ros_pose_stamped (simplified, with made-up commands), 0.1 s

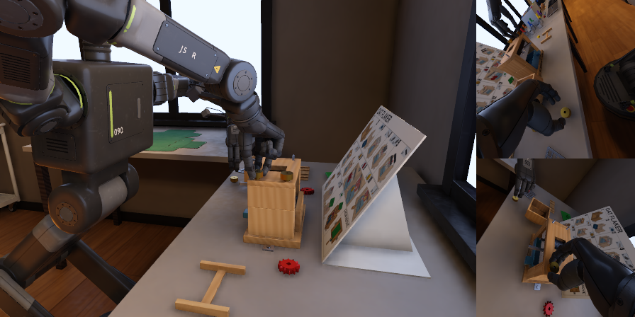R 444 -75 164, 1 -1 -100, 35 94 -1, 17, tips 15 31 124, 24 63 126, 6 64 125, -9 41 57, -21 40 52. L 292 278 59, 0 0 -100, -34 94 0, 37, tips 15 -21 124, 24 -73 125, 7 -73 125, -10 -40 66, -22 -39 59. Base. Camera 573 -702 377, -25 93 -28, 97 25 -2
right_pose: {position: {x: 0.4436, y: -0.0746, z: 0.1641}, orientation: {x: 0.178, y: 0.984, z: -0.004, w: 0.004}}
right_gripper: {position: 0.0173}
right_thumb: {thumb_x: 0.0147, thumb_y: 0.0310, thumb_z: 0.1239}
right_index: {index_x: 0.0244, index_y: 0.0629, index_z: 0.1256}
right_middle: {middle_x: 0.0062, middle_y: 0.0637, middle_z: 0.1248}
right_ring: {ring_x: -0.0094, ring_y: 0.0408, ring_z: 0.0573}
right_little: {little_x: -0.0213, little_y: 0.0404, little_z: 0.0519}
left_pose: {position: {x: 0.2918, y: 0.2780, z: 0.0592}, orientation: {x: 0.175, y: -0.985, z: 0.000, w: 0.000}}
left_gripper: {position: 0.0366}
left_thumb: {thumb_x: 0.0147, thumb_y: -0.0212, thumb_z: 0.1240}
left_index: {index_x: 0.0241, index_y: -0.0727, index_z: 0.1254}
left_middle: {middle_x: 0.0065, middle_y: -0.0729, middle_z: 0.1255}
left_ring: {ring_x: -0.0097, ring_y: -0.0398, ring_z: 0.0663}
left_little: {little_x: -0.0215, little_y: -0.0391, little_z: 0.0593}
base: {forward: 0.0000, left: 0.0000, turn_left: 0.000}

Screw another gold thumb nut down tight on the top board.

right_pose: {position: {x: 0.4449, y: -0.0735, z: 0.1646}, orientation: {x: 0.305, y: 0.952, z: -0.002, w: 0.006}}
right_gripper: {position: 0.0018}
right_thumb: {thumb_x: 0.0177, thumb_y: 0.0570, thumb_z: 0.1139}
right_index: {index_x: 0.0214, index_y: 0.0469, index_z: 0.1196}
right_middle: {middle_x: 0.0052, middle_y: 0.0517, middle_z: 0.1198}
right_ring: {ring_x: -0.0104, ring_y: 0.0416, ring_z: 0.0566}
right_little: {little_x: -0.0210, little_y: 0.0406, little_z: 0.0516}
left_pose: {position: {x: 0.2921, y: 0.2778, z: 0.0592}, orientation: {x: 0.175, y: -0.985, z: 0.000, w: 0.001}}
left_gripper: {position: 0.0364}
left_thumb: {thumb_x: 0.0148, thumb_y: -0.0209, thumb_z: 0.1241}
left_ring: {ring_x: -0.0097, ring_y: -0.0398, ring_z: 0.0664}
left_little: {little_x: -0.0214, little_y: -0.0392, little_z: 0.0593}
base: {forward: 0.0000, left: -0.0001, turn_left: 0.000}
